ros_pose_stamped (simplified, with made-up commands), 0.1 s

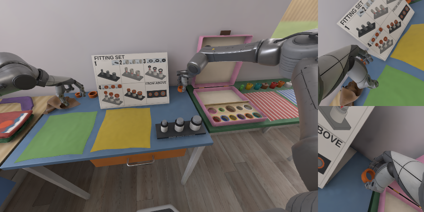R 764 -251 819, 0 0 -100, 100 0 0, 40, tips 14 22 134, 27 78 135, 7 78 135, -11 46 60. L 651 341 883, 0 0 -100, -87 50 0, 67, tips 12 -10 134, 26 -93 136, 7 -93 135, -11 -44 71. Base. Head -8 42. Camera 138 -11 1250, 73 -10 -67, -14 -99 0
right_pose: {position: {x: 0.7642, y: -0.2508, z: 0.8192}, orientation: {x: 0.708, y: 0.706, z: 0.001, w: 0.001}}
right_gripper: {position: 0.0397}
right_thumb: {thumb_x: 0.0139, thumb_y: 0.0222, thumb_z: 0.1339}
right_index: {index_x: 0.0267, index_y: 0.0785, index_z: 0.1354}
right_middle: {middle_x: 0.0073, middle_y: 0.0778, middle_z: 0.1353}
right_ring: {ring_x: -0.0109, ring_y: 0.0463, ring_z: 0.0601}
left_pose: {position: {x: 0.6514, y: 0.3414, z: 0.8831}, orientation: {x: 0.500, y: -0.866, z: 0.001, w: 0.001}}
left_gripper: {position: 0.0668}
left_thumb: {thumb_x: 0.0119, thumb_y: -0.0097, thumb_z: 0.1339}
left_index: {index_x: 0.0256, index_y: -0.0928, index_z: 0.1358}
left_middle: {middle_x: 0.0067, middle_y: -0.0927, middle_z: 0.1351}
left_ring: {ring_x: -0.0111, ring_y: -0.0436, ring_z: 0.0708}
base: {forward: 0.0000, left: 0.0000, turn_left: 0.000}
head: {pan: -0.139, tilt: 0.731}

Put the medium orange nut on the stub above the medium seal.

right_pose: {position: {x: 0.7532, y: -0.2497, z: 0.8423}, orientation: {x: 0.708, y: 0.706, z: 0.000, w: 0.000}}
right_gripper: {position: 0.0248}
right_thumb: {thumb_x: 0.0199, thumb_y: 0.0672, thumb_z: 0.1159}
right_index: {index_x: 0.0230, index_y: 0.0540, index_z: 0.1284}
right_middle: {middle_x: 0.0063, middle_y: 0.0552, middle_z: 0.1268}
right_ring: {ring_x: -0.0109, ring_y: 0.0459, ring_z: 0.0602}
left_pose: {position: {x: 0.6519, y: 0.3414, z: 0.8827}, orientation: {x: 0.500, y: -0.866, z: 0.001, w: 0.001}}
left_thumb: {thumb_x: 0.0113, thumb_y: -0.0095, thumb_z: 0.1339}
left_index: {index_x: 0.0256, index_y: -0.0930, index_z: 0.1358}
left_middle: {middle_x: 0.0066, middle_y: -0.0928, middle_z: 0.1352}
left_ring: {ring_x: -0.0112, ring_y: -0.0443, ring_z: 0.0701}
base: {forward: 0.0001, left: 0.0000, turn_left: 0.000}
head: {pan: -0.136, tilt: 0.730}
